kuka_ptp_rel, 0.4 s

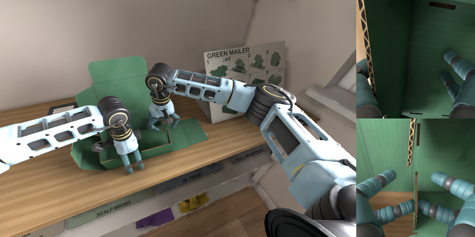R joints 81 31 -79 88 -101 94 145, 526 -121 51, 6 0 -100, 0 100 0, 46, tips 19 -34 127, 19 28 120, -19 6 108, -19 -6 107. L joints 89 20 -96 95 -92 83 79, 448 21 16, 1 0 -100, 100 8 1, 80, tips 18 48 131, 19 -48 131, -19 -49 131, -19 48 131. Torso joints 648. Base. Camera 126 -31 492, 66 -26 -70, -36 -93 0

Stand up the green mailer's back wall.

R: PTP_REL {A1 -1.33, A2 1.01, A3 -0.44, A4 2.28, A5 -0.03, A6 -0.32, A7 1.42}
R: GRIP(46.0)
L: PTP_REL {A1 -0.04, A2 -0.07, A3 0.00, A4 -0.23, A5 0.03, A6 0.00, A7 -0.16}
L: GRIP(79.2)
L: SET_thumb({thumb_x 0.0, thumb_y 1.3, thumb_z 0.3})
